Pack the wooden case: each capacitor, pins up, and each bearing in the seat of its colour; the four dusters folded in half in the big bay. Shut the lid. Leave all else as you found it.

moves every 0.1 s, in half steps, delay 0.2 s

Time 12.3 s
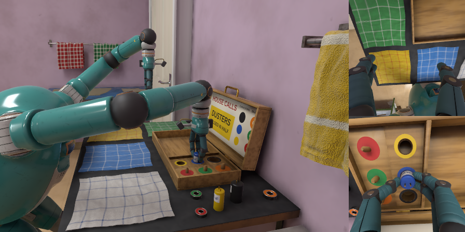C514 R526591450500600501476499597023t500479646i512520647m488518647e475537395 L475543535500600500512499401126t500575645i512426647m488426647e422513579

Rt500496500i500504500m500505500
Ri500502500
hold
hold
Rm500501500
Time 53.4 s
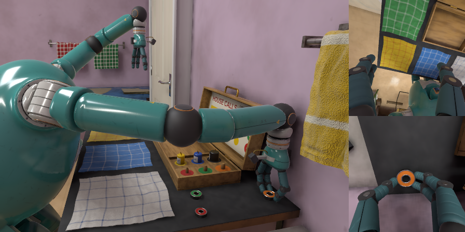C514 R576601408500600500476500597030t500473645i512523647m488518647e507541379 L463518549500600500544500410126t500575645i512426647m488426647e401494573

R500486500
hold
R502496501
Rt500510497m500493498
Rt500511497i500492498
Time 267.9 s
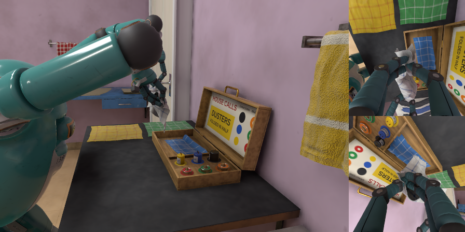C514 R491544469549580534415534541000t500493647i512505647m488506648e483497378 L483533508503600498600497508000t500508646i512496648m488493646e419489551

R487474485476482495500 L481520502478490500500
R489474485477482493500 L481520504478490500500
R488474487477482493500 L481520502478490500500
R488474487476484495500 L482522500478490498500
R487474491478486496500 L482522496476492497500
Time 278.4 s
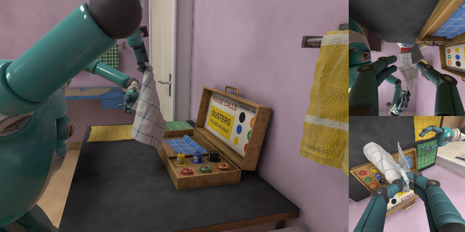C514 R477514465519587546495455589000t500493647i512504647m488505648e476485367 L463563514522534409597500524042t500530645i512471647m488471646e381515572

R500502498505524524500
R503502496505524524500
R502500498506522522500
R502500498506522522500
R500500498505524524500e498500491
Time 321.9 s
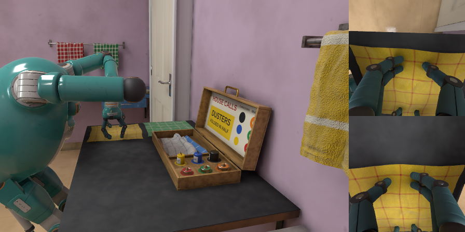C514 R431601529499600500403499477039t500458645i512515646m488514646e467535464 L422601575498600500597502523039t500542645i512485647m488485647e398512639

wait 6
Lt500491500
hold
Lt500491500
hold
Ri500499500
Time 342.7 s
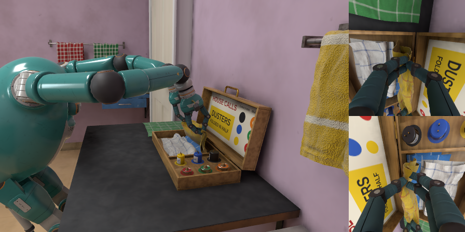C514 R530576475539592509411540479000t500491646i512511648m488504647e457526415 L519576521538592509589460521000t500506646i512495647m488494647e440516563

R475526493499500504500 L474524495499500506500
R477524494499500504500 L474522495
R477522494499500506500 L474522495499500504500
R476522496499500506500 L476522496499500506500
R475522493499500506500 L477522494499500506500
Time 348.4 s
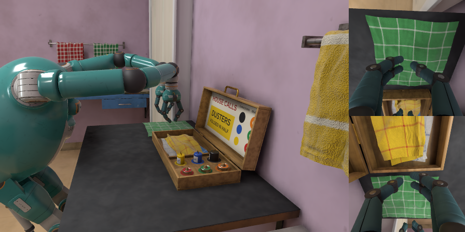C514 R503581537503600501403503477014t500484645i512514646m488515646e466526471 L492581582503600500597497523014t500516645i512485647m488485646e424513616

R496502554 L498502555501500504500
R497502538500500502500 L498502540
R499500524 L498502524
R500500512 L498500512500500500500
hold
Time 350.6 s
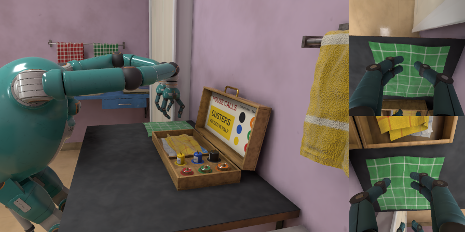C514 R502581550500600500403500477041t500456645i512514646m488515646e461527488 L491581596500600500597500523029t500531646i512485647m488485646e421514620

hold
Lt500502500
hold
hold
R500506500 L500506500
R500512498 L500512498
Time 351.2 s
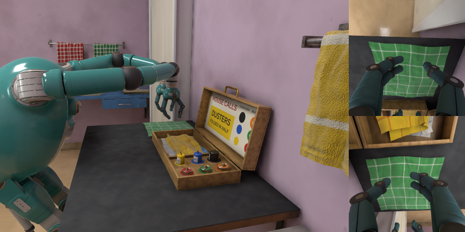C514 R502581550500600500403500477041t500456645i512514646m488515646e461527488 L491581596500600500597500523042t500544646i512485647m488485646e421514620

R498520498 L498520498500500502500
R497526495 L498524498
R497530495500500502500 L498528498
R496530497 L497528495
R496530497 L497528495
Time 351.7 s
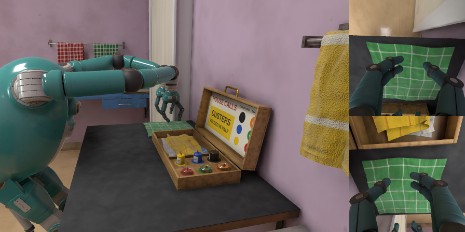C514 R501587549500600500403500477041t500456645i512514646m488515646e462530486 L491586595499600500597501523042t500544646i512485647m488485646e422516620

R497528495 L496528497500500502500
R497528495 L496528497
R496530497 L499528496
R496528497 L498528498
R498530498 L498528500
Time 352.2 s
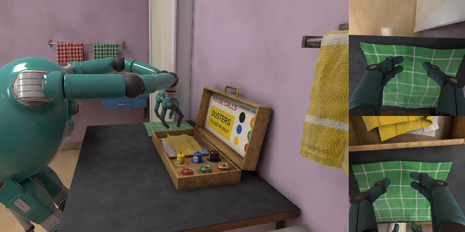C514 R500595548499600500403499477041t500456645i512514646m488515646e462535484 L490594594498600500597502523042t500544646i512485647m488485646e423520620

R500526498e500508500 L498526500
R500522500e500504502 L500520500
R500514500 L500516500
R498510500 L500510500
R500506500 L498506500
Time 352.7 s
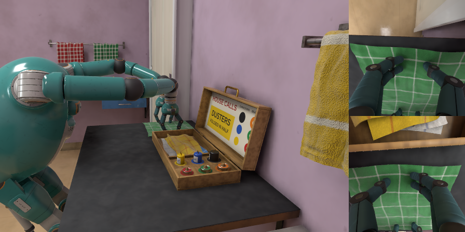C514 R500601548499600500403499477041t500456645i512514646m488515646e462537484 L490600594498600500597501523042t500544646i512485647m488485646e423523620

hold
hold
L500506500
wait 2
R500504500 L498506500500500500500
L498506500500500498500
R502506500
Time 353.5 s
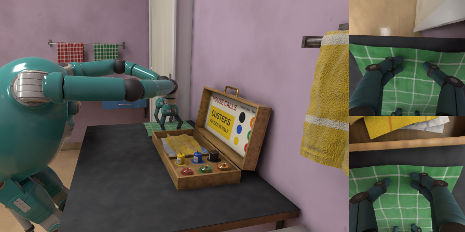C514 R500602548499600500403499477041t500456645i512514646m488515646e462538484 L490600594499600500597501523042t500544646i512485646m488485646e423523620

hold
hold
Rt500510500
Rt500519500
Rt500519500
Rt500515500
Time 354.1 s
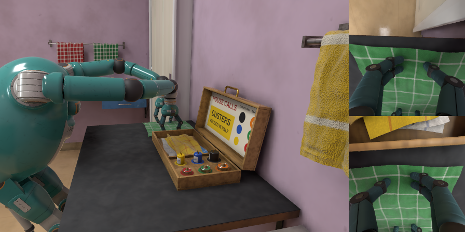C514 R500602548499600500403499477038t500460646i512515646m488515646e462538484 L490600594500600501597500523041t500544646i512486646m488486646e423523620

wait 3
L500506500
hold
hold
Lt500480500
hold
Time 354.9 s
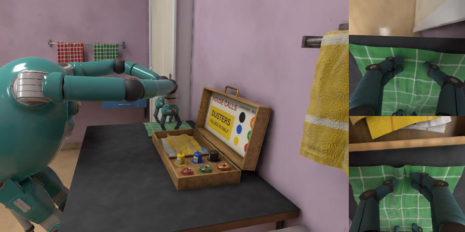C514 R500602548500600500403500477025t500473646i512516647m488515646e462538484 L490600594500600501597500523041t500544646i512486646m488486646e423523620

Lt500480499
Lt500479497
Lt500479495
Lt500487497
Lt500503501
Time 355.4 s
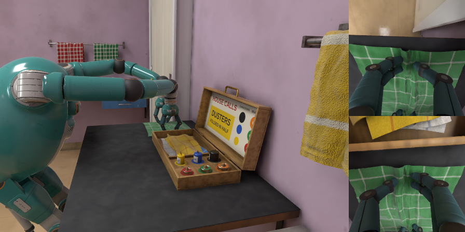C514 R500602548500600500403500477025t500473646i512516647m488515646e462538484 L490600594500600501597500523013t500515644i512486646m488486646e423523620

Lt500510503
Lt500511503
hold
Lt500505501
hold
Lt500493501
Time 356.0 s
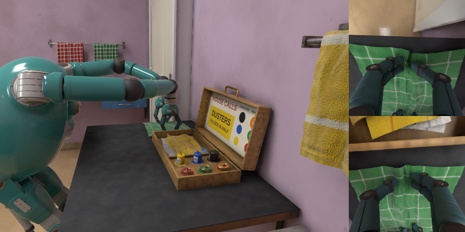C514 R500602548500600500403500477025t500474646i512516647m488515646e462538484 L490600594500600501597500523016t500519645i512486646m488486646e423523620

hold
hold
hold
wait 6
R496506499500500498500
R498504500501500492500
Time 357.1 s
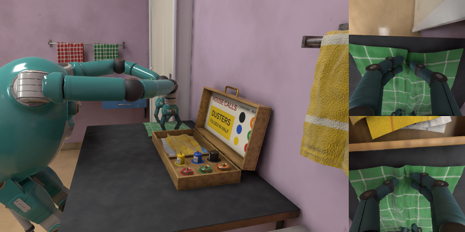C514 R500602548500600500403500477024t500474646i512516647m488515646e462538484 L490600594501600501597499523013t500515646i512485647m488485646e423522621

R500504500501500492500 L496508499500502502500
R504502501501500494500
R508502501
R512504502
R512504502
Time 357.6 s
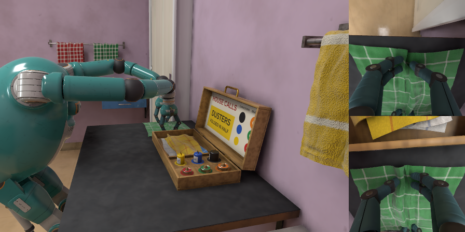C514 R500601548506600501403506477021t500477646i512516647m488515646e463537482 L490600594501600501597499523013t500514646i512485647m488485646e423522621

R512504502
R514504503
R512504502
R508504501
hold
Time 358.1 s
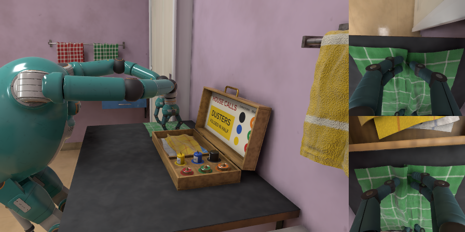C514 R503601549505600501403505477022t500477646i512518647m488515646e462537484 L490600594501600501597499523012t500514646i512485647m488485646e423522621

hold
hold
R504504501500500502500 L496508499500500500500
R504506501499500506500 L496506499500500498500
R504506501498500510500 L496504499501500496500
R502506500499500508500 L498504500501500496500
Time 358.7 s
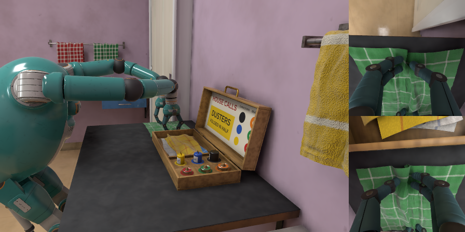C514 R504601549504600501403504477022t500477646i512518647m488515646e461538486 L490600594502600501597497523012t500514646i512485647m488485646e422522621

R502504500499500504500 L500502500
hold
hold
Lt500510499
Lt500514499
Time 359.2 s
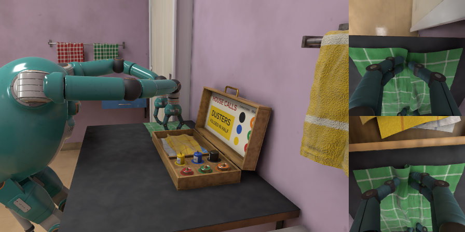C514 R504602549499600500403499477022t500477646i512517647m488515646e460538489 L490600594505600501597495523009t500512646i512486646m488485646e421522622

Lt500515500
Lt500513500
hold
Lt500505500
hold
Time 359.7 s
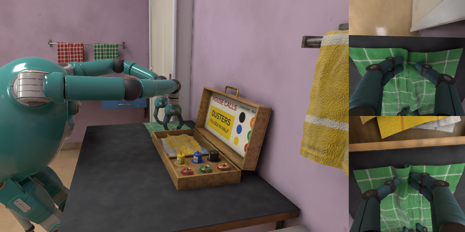C514 R504602549499600500403499477022t500477646i512517647m488515646e460538489 L490600594504600501597495523028t500530645i512486646m488485646e421522622

hold
hold
L502504500499500504500
L502506500498500510500
hold
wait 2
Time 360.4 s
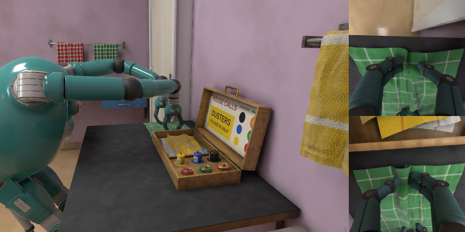C514 R504602549499600500403499477022t500477646i512517647m488515646e460538489 L490600594500600501597500523029t500532645i512486646m488485646e423523620

Rt500512500
hold
hold
R498506500500500502500
hold
hold
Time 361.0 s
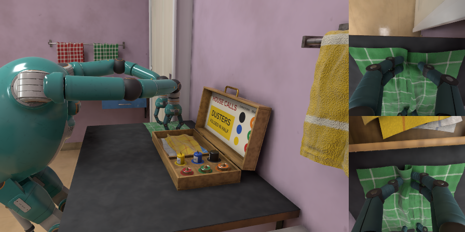C514 R504602549500600500403500477012t500486647i512515647m488515646e460538489 L490600594500600501597500523029t500532645i512486646m488485646e423523620

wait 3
Lt500486501
hold
Lt500485500
Lt500484499
hold
hold
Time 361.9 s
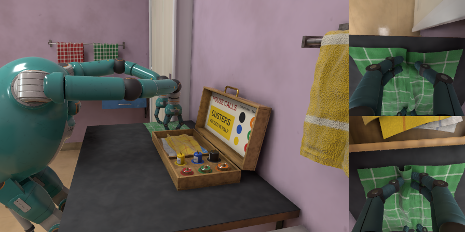C514 R504602549500600500403500477012t500486647i512515647m488515646e460538489 L491600594501600501597499523021t500523647i512485647m488485646e423522620

hold
hold
hold
hold
R498502500499500506500 L498506502500500502500
R500500500498500510500 L500504502
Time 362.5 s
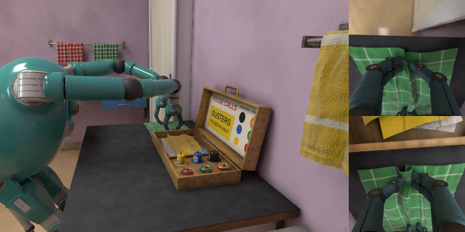C514 R504602549500600500403500477012t500486647i512515647m488515646e460538489 L491600594501600501597499523013t500515647i512485647m488485646e423522621

R498500500499500508500 L498504502500500500500
hold
L498504500t500497499
hold
hold
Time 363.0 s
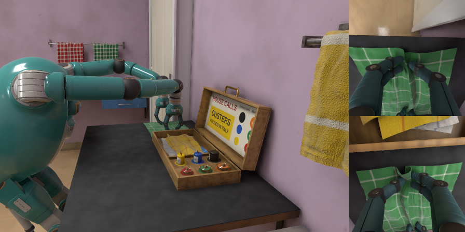C514 R504601549495600499403495477009t500489646i512515647m488515646e458538493 L491600594502600501597498523011t500513646i512485647m488485646e423522621

Ri500511500m500512500
hold
Ri500512500m500512500
Rm500507500
Ri500504500
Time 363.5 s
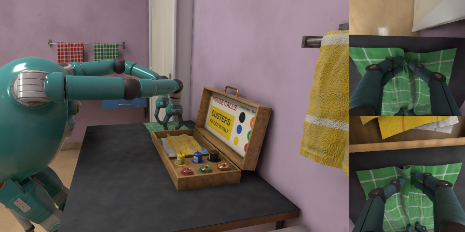C514 R504601549495600499403495477019t500489646i512525647m488526646e458538493 L491600594502600501597498523011t500513646i512485647m488485646e423522621

Ri500502500
hold
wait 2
R502502502501500494500
R500504500502500488500
R498504498
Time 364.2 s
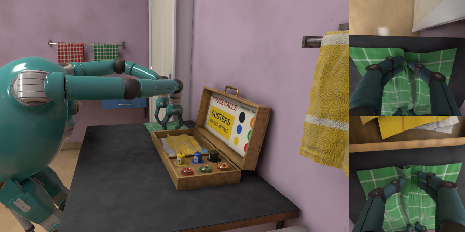C514 R504602549497600500403497477023t500489646i512529647m488529647e459538492 L491600594502600501597498523011t500513646i512485647m488485646e423522621

hold
R500504500500500500500
hold
Ri500491500m500490500
Ri500490502m500490502
Ri500490501m500490501
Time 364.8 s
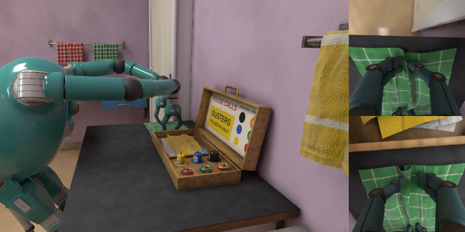C514 R504602549500600500403500477022t500489646i512528647m488528647e461538488 L491600594502600501597498523011t500512646i512485647m488485646e423522621

Ri500488500m500489500
Ri500486498m500490499
Ri500486498
hold
hold
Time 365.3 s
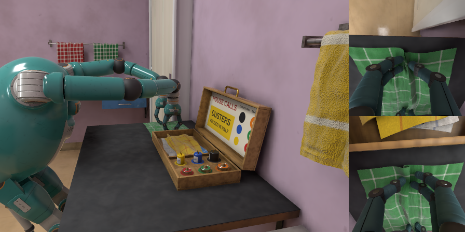C514 R503601549500600500403500477011t500489646i512522649m488512647e460538488 L491600594502600501597498523010t500512646i512485647m488485646e423523621

hold
hold
hold
R506504499500500500500
hold
R504502501500500500500
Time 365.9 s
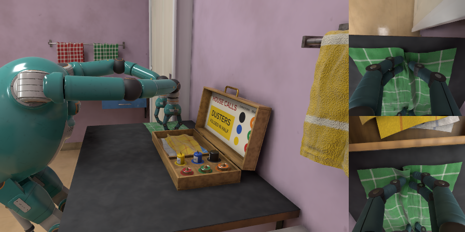C514 R504601549499600500403499477008t500489646i512518648m488511647e460538489 L491600594502600501597498523010t500512646i512485647m488485646e423523621

hold
hold
hold
L500502500500500502500t500494499i500505500m500504500
hold
Lt500494500i500506500
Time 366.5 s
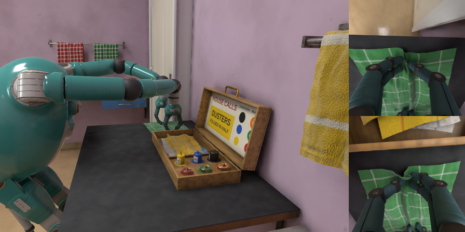C514 R504601549499600500403499477007t500489646i512515648m488511647e460538489 L491600594501600501597498523010t500512646i512485647m488485646e423523620

L500502502t500495500i500506500m500504501
Lt500495500i500504499m500504500
Lt500494499i500501499m500505500
Lt500498499m500507499
hold
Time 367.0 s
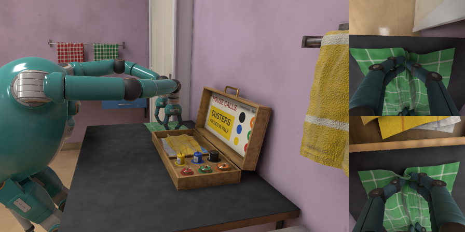C514 R504601549499600500403499477006t500489646i512513647m488511647e460538489 L490600594501600500597499523001t500506647i512488648m488489647e423522620

Lt500497499m500503499
Lt500493497i500505498m500505497
Lt500491496i500506498m500506497
Lt500491496
hold
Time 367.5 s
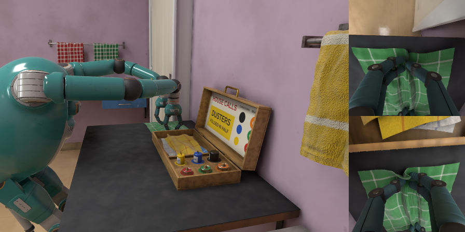C514 R504601549499600500403499477005t500489646i512513647m488511647e460538489 L490600594501600500597499523000t500506646i512487647m488490647e423522620

hold
Rt500506500i500494500m500494500
R500500500
Rt500506500i500494500m500494500
Rt500502499i500493499m500493499
Ri500492499m500492499
Ri500492499
Rt500505498i500496498m500496498
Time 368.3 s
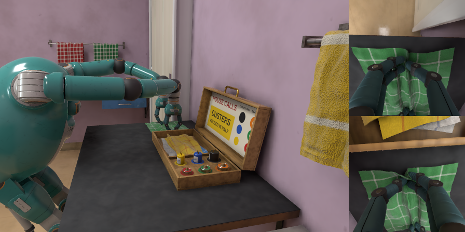C514 R504601549499600500403499477000t500491647i512508648m488507648e460538489 L490600594501600500597499523000t500506646i512487647m488490647e423523620

Rt500510497i500494497m500494497
Rt500511496i500493496m500493496
hold
hold
hold
R500500500 L500500502
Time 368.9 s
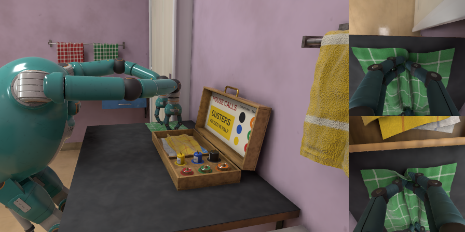C514 R504601549499600500403499477000t500493646i512508648m488502646e460538489 L490600594501600500597499523000t500506646i512487647m488490647e423523620

R500496500 L500496500
R498492502 L502490500
R498486502 L502486500
R498484500 L502484502
R500486498 L500484500
R500488500 L502484500
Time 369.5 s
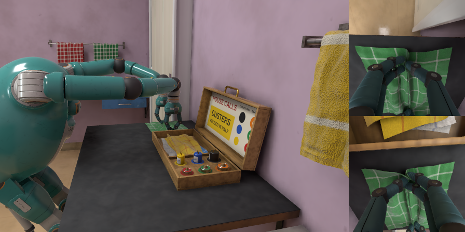C514 R504598549500600500403500477000t500494646i512507648m488500645e461536489 L491597594501600500597499523000t500506646i512487647m488490647e423521621

R498486500 L502486500500500502500
R498486500 L502486500
R500486500 L500486498
R500484500 L500486500
R500484500 L500486500
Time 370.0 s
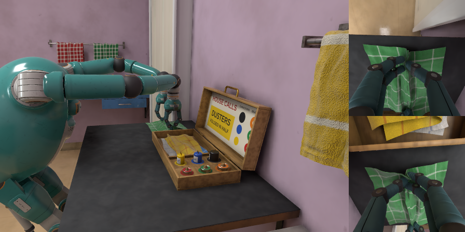C514 R504595549499600500403499477000t500494646i512507648m488500645e461534488 L491593594500600500597500523000t500506646i512487647m488490647e423520620

R498488500 L500488500
R498490500 L500490500
R500492500 L500492500
L502494500
hold
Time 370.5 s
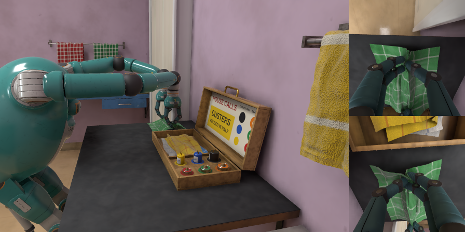C514 R503591549499600500403499477000t500494646i512507648m488500645e461533488 L491590594500600500597500523000t500506646i512487647m488490647e422518620

R500500500 L500500500
hold
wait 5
R498490500500500498500 L500490500500500498500
R498478498501500494500 L500480500501500496500
R496464497501500492500e508472477 L500466500501500492500e489474506
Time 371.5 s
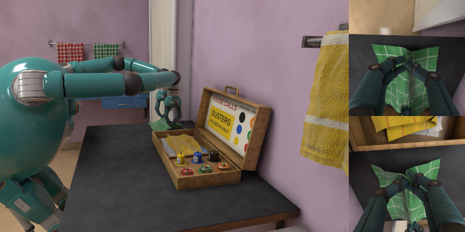C514 R503590549500600500403500477000t500494646i512507648m488500645e461532487 L491589594500600500597500523000t500506646i512487647m488490647e422518620

R494454497504500491500 L498458500502500490500
R494450497504500491500 L498452502502500490500
R494450497502500490500 L498452500502500490500
R494448497502500490500 L500450500502500490500
R495450495502500490500 L498452500502500490500
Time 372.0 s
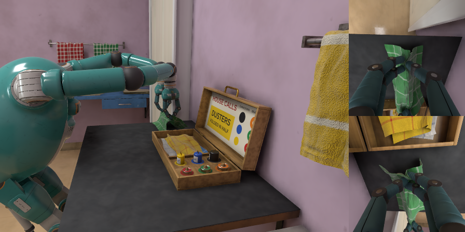C514 R502578549509600503403509477000t500494646i512507648m488500645e463525481 L491578594509600502597491523000t500506646i512488647m488490647e418511623

R498452491502500490500 L499454496504500491500
R498454487502500490500 L500456490504500491500
R499454482502500490500 L503456484502500490500
R500456478501500492500 L502456480502500490500
R501458474501500492500e502474468 L502458476502500490500
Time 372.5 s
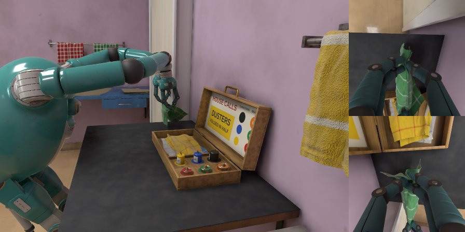C514 R502565546519598505404519477000t500494646i512507648m488500645e464518474 L491565592518598504596481522000t500506646i512488647m488490647e414505624

R504460470501500492500e500472459 L503460472501500492500
R507466465501500492500 L504468468501500492500
R507476461501500492500 L507474465501500492500
R508482459 L509482461
R510488457500500498500 L510486457500500498500
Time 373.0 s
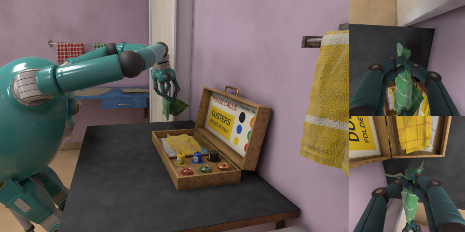C514 R503555537526596507406527478000t500494646i512507648m488500645e465512464 L492555584526596506594473522000t500506646i512488647m488490647e414501622

R513496454 L510494455e520488469
R513500452 L511500453502500498500
R514500450500500498500 L513500452
R514498450 L513500452500500498500
R514500450 L514500450
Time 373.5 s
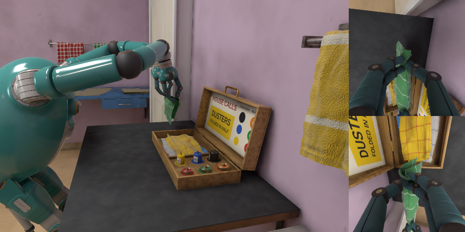C514 R506554525528596507407529478000t500494646i512507648m488500645e465512452 L495553572528596507593471522000t500506646i512488647m488490647e420498613

R514500450 L513500452
R514500450500500498500e492496454 L513500452500500498500
R514500450 L513500452
R514500450 L512500449500500498500
R514502450 L512500449
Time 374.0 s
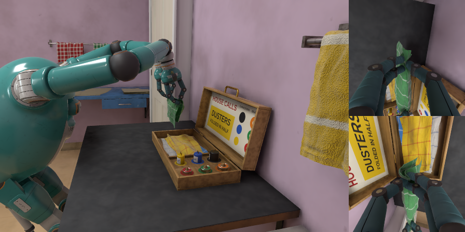C514 R510553511529595508407530478000t500494646i512507648m488500645e464512440 L499553558529595507593470522000t500506646i512488647m488490647e426498603

R513500452500500498500 L513500452500500498500
R513500452 L513500452
R512500449500500498500 L513500452500500498500
R514500450 L514500450
R514500450 L513500452500500498500
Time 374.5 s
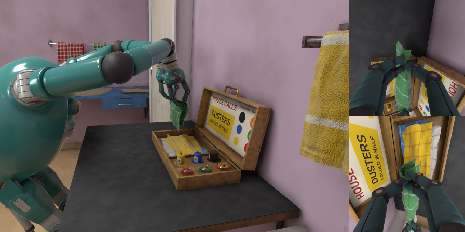C514 R513554497530595508408531478000t500494646i512507648m488500645e461514429 L503554544530595507593469522000t500506646i512488647m488490647e431499592

R514500450500500498500 L513500452
R513500452 L513500452500500498500
R514500450e482492468 L512500449
R514500450e482494468 L512500449500500498500
R513498452498502498500 L513500452
